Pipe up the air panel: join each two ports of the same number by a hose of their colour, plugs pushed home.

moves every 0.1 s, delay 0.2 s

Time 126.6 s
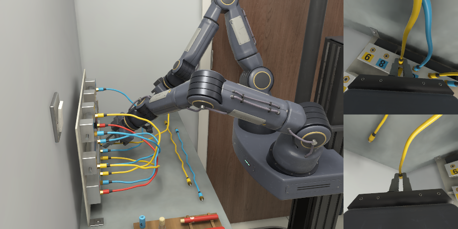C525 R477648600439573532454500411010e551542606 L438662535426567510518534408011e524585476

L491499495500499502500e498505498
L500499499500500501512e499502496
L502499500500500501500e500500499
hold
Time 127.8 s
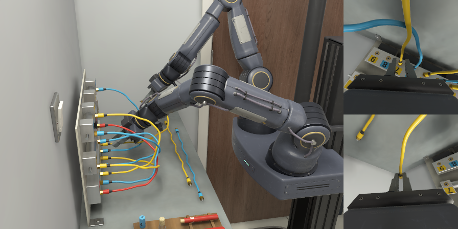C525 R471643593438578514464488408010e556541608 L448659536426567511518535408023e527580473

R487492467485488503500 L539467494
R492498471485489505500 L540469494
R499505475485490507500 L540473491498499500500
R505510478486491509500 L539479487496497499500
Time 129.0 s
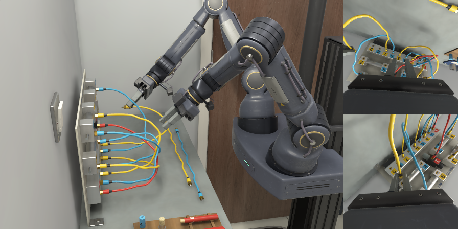C525 R456638566439552440513432428010e543550616 L494635520428569492531520407023e556549464

R484498497 L517501488
hold
R500499500
hold
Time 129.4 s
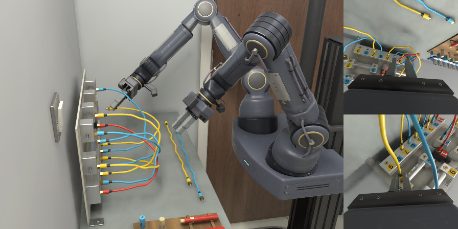C525 R442638563439552440513432428010e535555613 L504635512432570479539511409023e559547464

hold
L501499499
hold
R495497500500500499500
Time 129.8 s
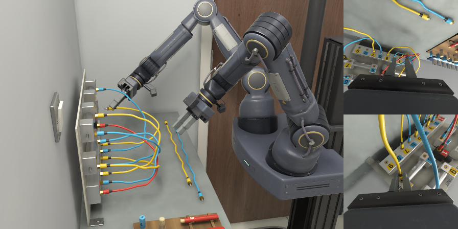C525 R442638563439551440513432428010e534555613 L504636512432570479540510409023e559547464

R489495500500501499500
R489496499
R491498498
R490499498
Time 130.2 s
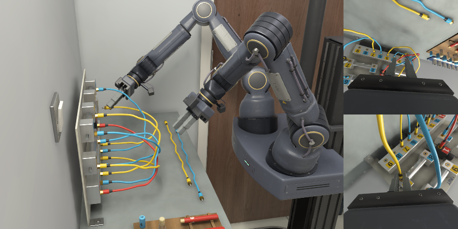C525 R439637563439552440512432428010e533555611 L504636512432571479540510409023e560547464

R488498497500501501500
R488498497500502501500
R485498497500503502500
R485498498
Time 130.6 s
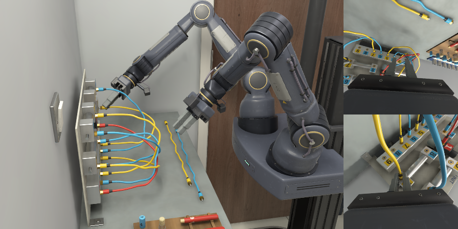C525 R435637562439552440512431428010e530557610 L505635512432570479540510409023e560547464

hold
hold
hold
hold
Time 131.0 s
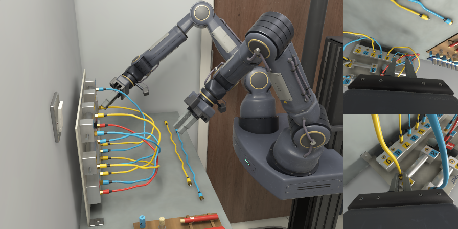C525 R434637562439552441512432428010e530558609 L505635512432570479540510409023e559547464

R487498498
R487498498500502502500
R494498499500501501500
R502499500500501500513
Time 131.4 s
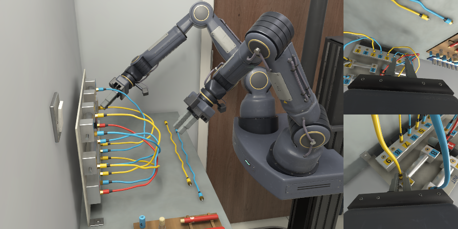C525 R434637562439552440512432428010e529558609 L505635512432570479540510409023e559547464

R504499500
hold
hold
hold
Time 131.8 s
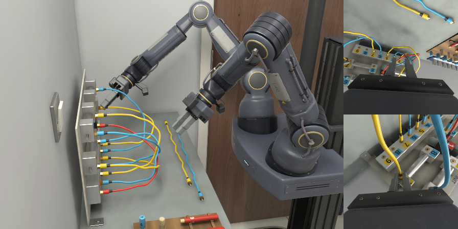C525 R434637562439552440511432428016e530557609 L504636512432571479540510409023e559547464

hold
R504499500
R516498503 L503500498499498499500
R528497507500499500500 L505501497499497499500
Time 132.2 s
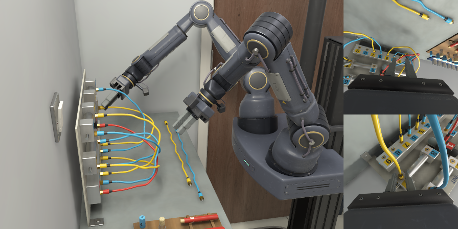C525 R434637562439552441511432428023e530557609 L504636512432571479540510409023e560547464

R533496509500499501500 L507501496498496499500
R532496509 L508502494498494498500
R538497509 L509502493498493498500
R544498510501499500500 L510503491497492498500
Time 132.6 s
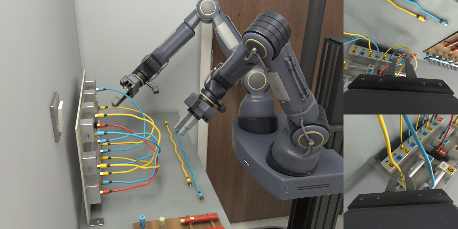C525 R446636565439552440512432428023e537553613 L506636511435571474544507411023e559547465

R540501516504501498500 L512504490497491498500
R528504522508504496500 L512504490498490497500
R516509527511506493500 L512505489498489497500
R509512531513508491500 L513506488497489497500
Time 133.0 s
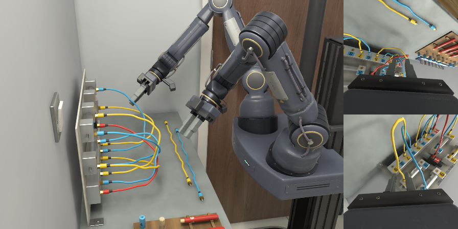C525 R463636573439557445509436424023e552546616 L511638506443572462557502418023e557547468

R503516534512510490500 L514506488497489497500
R501519534511512490500 L514507487498488497500
R502523532511513491500 L513508487498488497500
R504525530510514492500 L513508487498488497500
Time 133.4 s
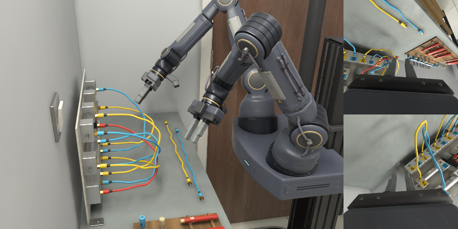C525 R465642586441572462492448415023e554544613 L516641502452573452569497427023e555548471

R509528527509515493500 L514509487498488498500
R514529523509516496500 L513509487498488498500e490507502
R523530517509517498500 L513510486498488498500
R530527513509517500500 L512511486499488498500
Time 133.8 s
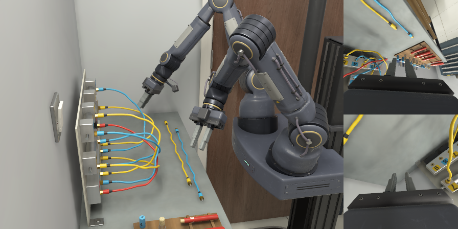C525 R467653598444582486468463413023e549544608 L521645497464573442580492441023e552549473

R536521507509517501500 L511512487499488498500
R538515502510517501500 L510512487499489498500
R539509497510516500500e490503492 L509513487499489499500
R541505494511516500500 L508514487499489499500
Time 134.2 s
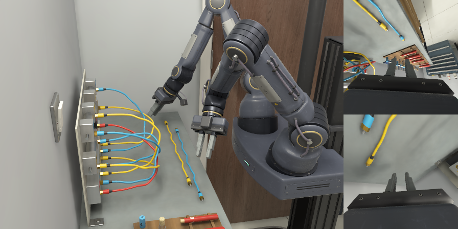C525 R480664603444582511447474419023e547546611 L526650491478573435589488456023e548552473

R539501493511516499500 L506515489499491500500
R537498491511516498500 L505516489499492501500
R535496490511516498500 L503516490499492501500
R531497490511515498500 L501516492499493501500
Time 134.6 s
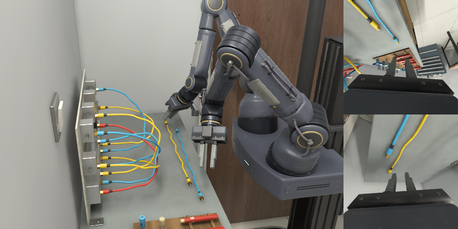C525 R499666600452578539426488433023e540547603 L529657485489571431595487472023e543557474

R523499491510514498500 L498517493499495502500e487514500
R515502492509513498500 L494518494500496502500
R500508494506508499500 L489517495500498501500
R490512496 L487515496
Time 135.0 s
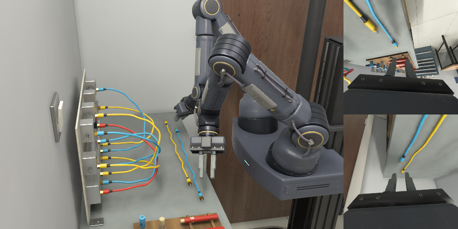C525 R509666596464572560414499449023e532551590 L527665482494571429597489481023e538563474

R491509499 L491508499
L497502500
hold
R501499499
